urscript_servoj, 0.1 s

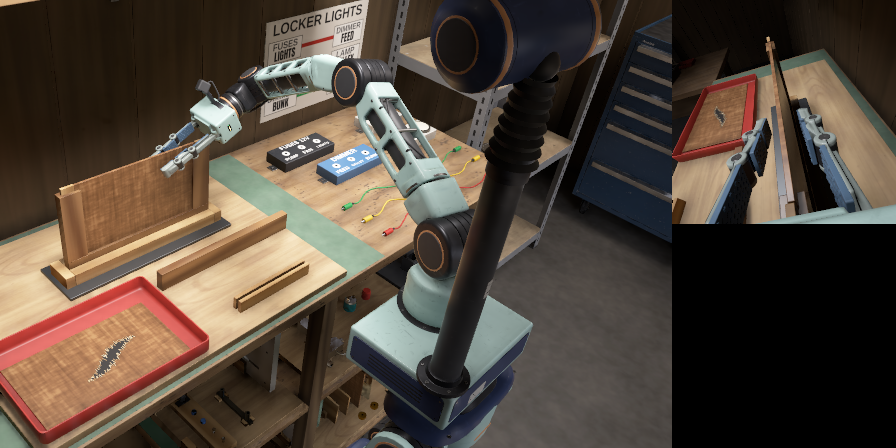R joints 17 60 13 61 54 81 62, 670 137 219, 1 91 -42, 100 -2 0, 37. Torso joints 410. Base. Camera -397 898 1026, 49 -64 -58, -73 -67 12
servoj([0.2906, 1.0418, 0.2196, 1.0573, 0.9449, 1.4119, 1.0878])
rq_move(187)
set_torso([0.410])
set_base([0.000, 0.000, 0.0000])

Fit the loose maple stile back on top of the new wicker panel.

servoj([0.2907, 1.0408, 0.2197, 1.0582, 0.9451, 1.4116, 1.0879])
rq_move(181)
set_base([0.000, 0.000, 0.0002])
